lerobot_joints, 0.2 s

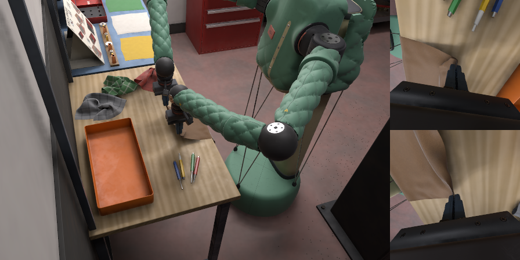R joints 97 29 -116 112 -93 66 -8, 666 -30 912, -1 0 -100, 100 0 -1, 2. L joints 90 46 -109 118 81 -73 -17, 655 165 909, -1 -1 -100, 100 0 -1, 2. Torso joints 733. Base. Camera 966 1176 2011, -25 -65 -72, -95 31 5
{"right_j1.pos": 97.2, "right_j2.pos": 29.4, "right_j3.pos": -116.4, "right_j4.pos": 112.3, "right_j5.pos": -92.8, "right_j6.pos": 66.3, "right_j7.pos": -8.2, "right_grip.pos": 2, "left_j1.pos": 89.9, "left_j2.pos": 46.4, "left_j3.pos": -108.5, "left_j4.pos": 117.8, "left_j5.pos": 81.0, "left_j6.pos": -73.4, "left_j7.pos": -17.4, "left_grip.pos": 2, "t1.pos": 733.5, "forward.pos": 0.0, "left.pos": 0.0, "turn_left.pos": 0.0}

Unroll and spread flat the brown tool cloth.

{"right_j1.pos": 96.8, "right_j2.pos": 28.6, "right_j3.pos": -117.3, "right_j4.pos": 109.5, "right_j5.pos": -92.4, "right_j6.pos": 65.2, "right_j7.pos": -10.1, "right_grip.pos": 1, "left_j1.pos": 89.8, "left_j2.pos": 45.4, "left_j3.pos": -109.2, "left_j4.pos": 115.4, "left_j5.pos": 81.2, "left_j6.pos": -72.4, "left_j7.pos": -18.8, "left_grip.pos": 0, "t1.pos": 731.3, "forward.pos": -0.1, "left.pos": 0.0, "turn_left.pos": 0.0}
